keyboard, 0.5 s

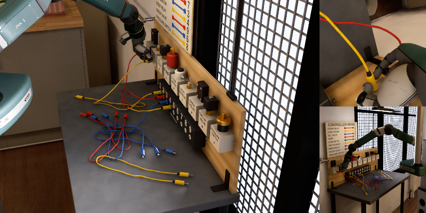R -37 655 1504, 63 76 -18, -33 47 82, 6, tips 23 34 106, 18 64 108, 7 46 63. Base. Camera 808, 0 50 87, 100 0 0

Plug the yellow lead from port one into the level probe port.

> a7 f2 s3 i3 e3 z2 thumb -3 -3 0 middle 0 -1 6
